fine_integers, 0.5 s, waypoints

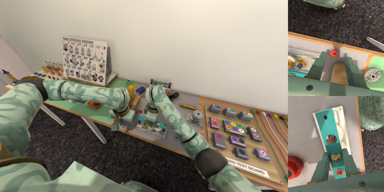R 437 81 74, -2 1 -100, -100 0 2, 27. L 364 210 87, 0 0 -100, 0 100 0, 41. Base. Head 20 45. Camera 157 28 560, 66 24 -71, 34 -94 0
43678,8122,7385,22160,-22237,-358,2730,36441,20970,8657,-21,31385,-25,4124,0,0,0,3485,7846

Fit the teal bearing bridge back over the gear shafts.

43660,8086,5490,22158,-22233,-357,0,36438,20973,8652,-22,31385,-25,4184,-6,13,1,3483,7847
